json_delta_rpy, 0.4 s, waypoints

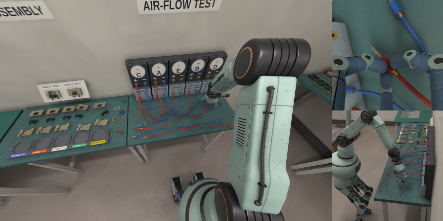R 535 -234 60, 39 -38 -84, -58 61 -54, 9, tips 0 -9 129, 13 5 133, -13 5 133. Base. Head -10 54. Camera 46 197 693, 58 -10 -81, -17 -98 0

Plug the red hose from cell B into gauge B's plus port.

{"arm": {"position": {"x": -88.4, "y": 41.4, "z": 7.0}, "rotation": {"roll": 10.0, "pitch": 2.2, "yaw": 9.3}, "grip": 0.00, "thumb": {"thumb_x": 0.0, "thumb_y": 0.0, "thumb_z": 1.0}, "index": {"index_x": -13.0, "index_y": -4.0, "index_z": -9.0}, "middle": {"middle_x": 13.0, "middle_y": -3.0, "middle_z": -9.0}}, "base": {"forward": 0.1, "left": 0.0, "turn_left": 0.0}, "head": {"pan": -0.1, "tilt": -0.1}}
